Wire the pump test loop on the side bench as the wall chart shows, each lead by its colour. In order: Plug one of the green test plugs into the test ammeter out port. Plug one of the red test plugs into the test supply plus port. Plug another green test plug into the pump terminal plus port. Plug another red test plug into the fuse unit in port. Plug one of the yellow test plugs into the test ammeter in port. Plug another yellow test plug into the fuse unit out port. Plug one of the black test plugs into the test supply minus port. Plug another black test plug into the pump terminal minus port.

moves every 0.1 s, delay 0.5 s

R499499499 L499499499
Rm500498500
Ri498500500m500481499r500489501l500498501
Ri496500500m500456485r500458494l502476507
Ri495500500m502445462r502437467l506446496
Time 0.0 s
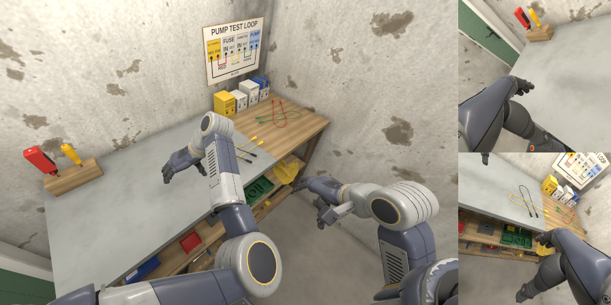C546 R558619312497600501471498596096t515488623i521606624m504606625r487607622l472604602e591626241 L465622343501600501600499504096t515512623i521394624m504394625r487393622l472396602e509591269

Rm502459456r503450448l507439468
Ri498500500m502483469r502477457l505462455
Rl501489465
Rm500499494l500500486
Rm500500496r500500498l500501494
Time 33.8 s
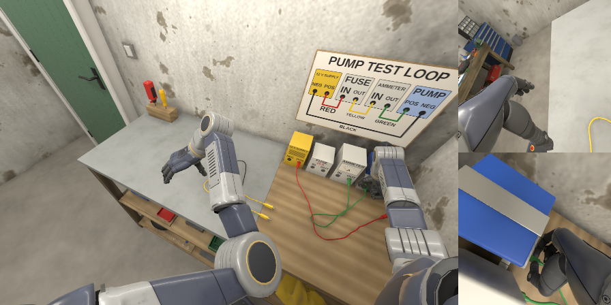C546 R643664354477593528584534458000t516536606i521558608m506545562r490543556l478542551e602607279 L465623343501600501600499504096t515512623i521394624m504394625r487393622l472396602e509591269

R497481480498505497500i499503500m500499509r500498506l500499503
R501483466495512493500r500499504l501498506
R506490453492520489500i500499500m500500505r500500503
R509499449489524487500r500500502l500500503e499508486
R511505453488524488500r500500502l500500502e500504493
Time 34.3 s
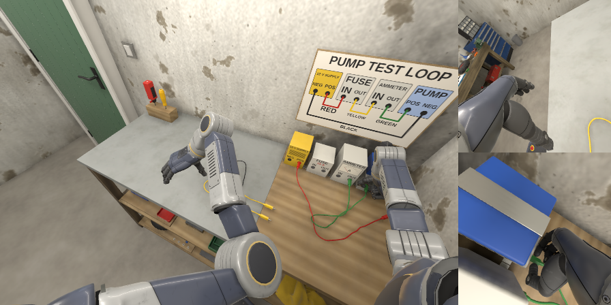C546 R643663353477593528584534458008t517531606i518563608m506544564r490542557l478541552e601607277 L465623342501600500600499504096t515512623i521394624m504394625r487393622l472396602e509591268

R510506463489520490500r500500502e500501499
R507505474492515493500r500500502
R503502486495508497500r500500502l501500501
R500500494
hold
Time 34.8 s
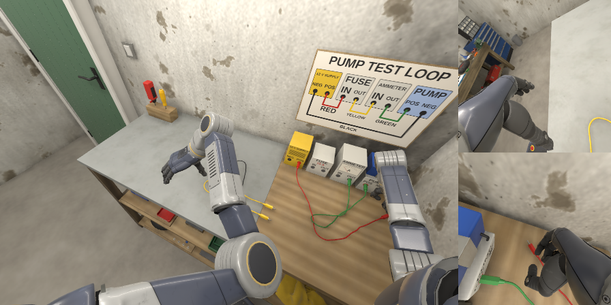C546 R648659330504598517568510428010t518529606i517565608m506543574r490540563l478540558e601613268 L465623342501600500600499504096t515512623i521394624m504394625r487393622l472396602e509591268

hold
R501506503500498500500t500499500i500501500
R503513507500496500500
R504519509500495500500
R505522508501496499500
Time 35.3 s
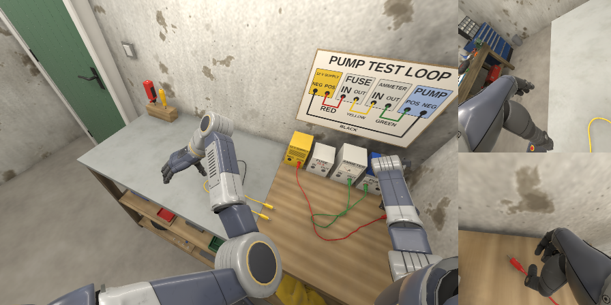C546 R650660323511599508558500418010t518529606i517565608m506543574r490540566l479539560e601613268 L465622342501600500600499504096t515512623i521394624m504394625r487393622l472396602e509591268

R504520505
R502514502
R501506500
R500501499500500500500
R499499499
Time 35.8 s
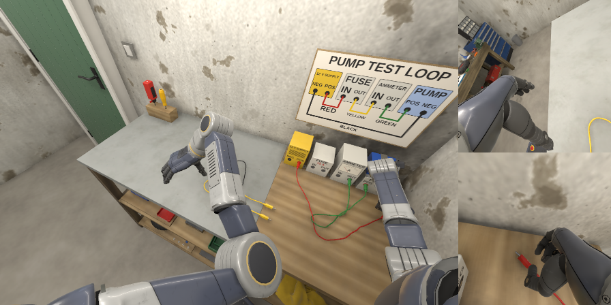C546 R652667326511599508562500422011t518529606i517566608m506543574r490540566l479539560e600612270 L465622342501600500600499504096t515512623i521394624m504394625r487393622l472396602e509591268

Rt500504500i500496500
Rt500505500i501495500
Ri501495500
Ri501495500
Ri500495500
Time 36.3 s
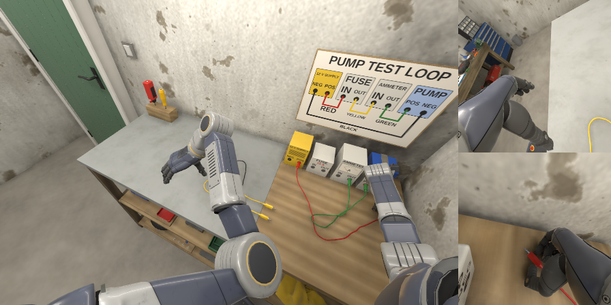C546 R653673327511599509563500422011t518529606i517566608m506543574r490540566l479539560e599612272 L465622342501600500600499504096t515512623i521394624m504394625r487393622l472396602e509591268

Rt500497499i500499499
Rt500501498i500497498m500500499r500500499l500500499
Rt501503498i501496498m500500498l500500498
Rt501504499i501495499r500501498
Rt500503499
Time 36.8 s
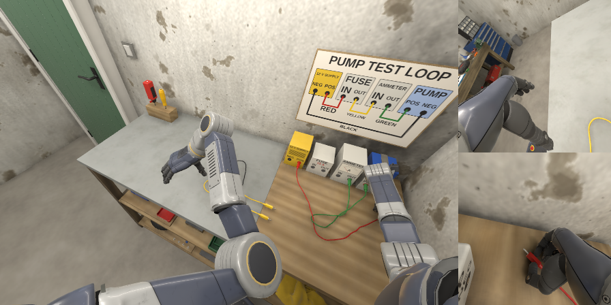C546 R653672327511599509563500422004t518533607i518560608m506543574r490540566l479539560e599612273 L465622342501600500600499504096t515512623i521394624m504394625r487393622l472396602e509591268

Rt500504498i501496498m500500499l500500499
Rt500505498i501495498m500500498r500500499l500500499
R499501499t500506497i500494497
R499502499
Rt501507497i501493497m500500499r500500499l500500499
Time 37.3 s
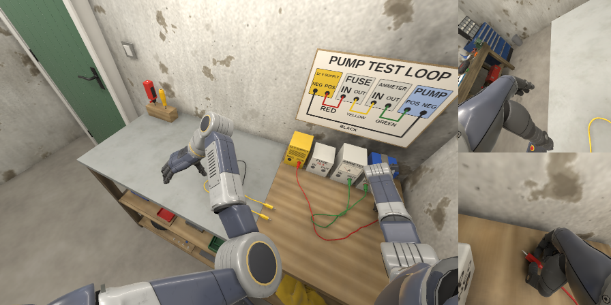C546 R653672327511599509563500422002t518533606i519557607m506543572r490540564l479539558e599612273 L465622342501600500600499504096t515512623i521394624m504394625r487393622l472396602e509591268

hold
Rt501508496i501492496r500501498l501501499
hold
R499500499t501509496i502491496m500500499l500500499
R496490499501499500500
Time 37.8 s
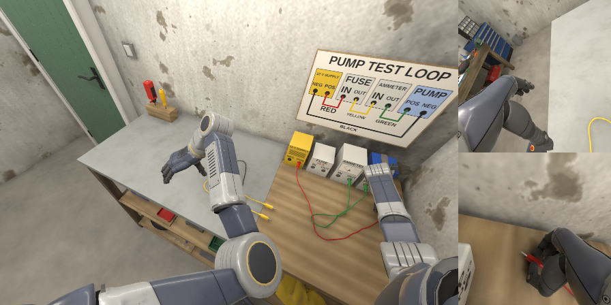C546 R653673328512599509563500422001t517534606i519557607m506543570r490541562l478539556e600612273 L465622342501600500600499504096t515512623i521394624m504394625r487393622l472396602e510591269

R492478501502498500500t502511495i502490495l500500499
R479468507504497499500
R465465513508495498500t502512494i501489494m500500499r500500499e497508489
R456468517511493497500e493511489
R451474519511492498500t502513492i502488493l500500499e489511493
R448481521511491500500e487509499
R447486523509490503500t502515492i501487492m500501499r500500499e487507504
